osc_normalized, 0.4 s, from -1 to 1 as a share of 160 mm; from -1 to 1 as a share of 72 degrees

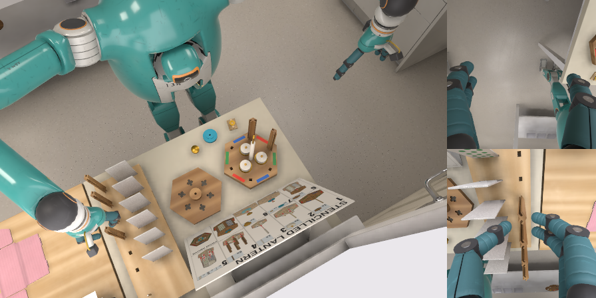R 473 -392 1039, 0 0 -100, -1 -100 0, 28, tips 0 -23 146, 12 22 147, -12 22 147. L 416 433 1107, 0 0 -100, 0 -100 0, 126, tips 0 75 145, 12 -74 147, -12 -74 147. Base. Camera 733 -149 1885, -33 15 -93, 47 88 -3

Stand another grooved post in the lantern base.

[-0.001, -0.005, -0.035, 0.001, 0.001, 0.004, 0.64, 0.000, 0.031, 0.000, 0.000, -0.026, 0.000, 0.000, -0.024, 0.000, 0.000, 0.000, 0.000, 0.000, 0.000, 0.000, -1.00, 0.000, 0.000, 0.000, 0.000, 0.000, 0.000, 0.000, 0.000, 0.000, 0.000, 0.000, 0.000]
